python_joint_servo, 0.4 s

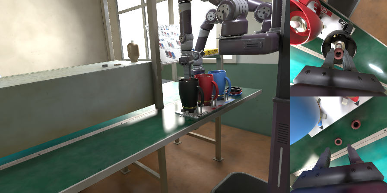R joints -8 62 33 65 -4 18 31, 488 -134 851, 4 -2 -100, 34 94 0, 53. L joints -9 46 7 128 -1 0 30, 352 142 977, 0 0 -100, -34 94 0, 29. Torso joints 868. Base. Camera -418 1100 1197, 75 -61 -25, -64 -76 -9
right.servo_j([-0.139, 1.084, 0.569, 1.139, -0.070, 0.309, 0.547])
right.gripper.move(0.053)
left.servo_j([-0.159, 0.797, 0.118, 2.231, -0.016, -0.002, 0.522])
left.gripper.move(0.029)
torso.move(0.868)
base.move(0.000, 0.000, 0.000)

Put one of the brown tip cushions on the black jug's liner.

right.servo_j([-0.139, 1.085, 0.569, 1.138, -0.070, 0.309, 0.547])
left.servo_j([-0.160, 0.858, 0.147, 2.198, 0.016, -0.059, 0.492])
left.gripper.move(0.028)
